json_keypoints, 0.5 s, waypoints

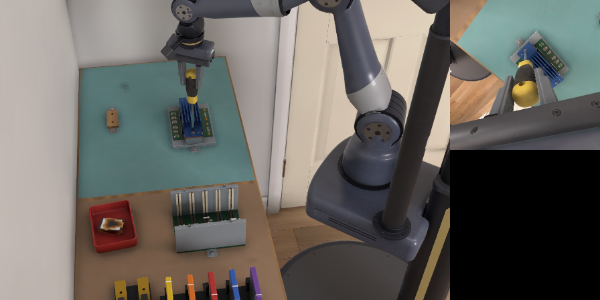R 521 131 220, 1 1 -100, 97 23 1, 31. Base. Camera -256 1214 1245, 38 -61 -69, -85 -53 0
{"arm": {"points": [519.6, 129.9, 340.4, 495.9, 125.1, 220.2, 545.7, 136.7, 220.8]}, "base": [0.0, 0.0, 0.000]}

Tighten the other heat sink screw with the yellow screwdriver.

{"arm": {"points": [519.3, 127.7, 340.4, 518.1, 118.6, 220.4, 521.6, 138.3, 220.5]}, "base": [-0.3, -0.1, 0.000]}
